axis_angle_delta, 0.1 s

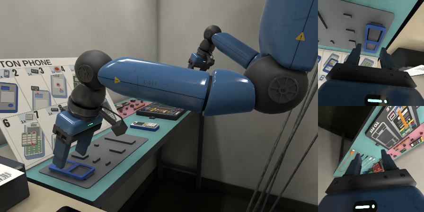R 494 -303 160, 41 -9 -91, 51 85 15, 58. L 509 363 48, 41 6 -91, -15 99 0, 55. Base. Camera 97 620 284, 52 -82 -25, -84 -54 1

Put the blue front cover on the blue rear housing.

right position: 0.0 0.0 0.0
left position: 0.6 0.1 -0.9
base: 0.0 0.0 0.0
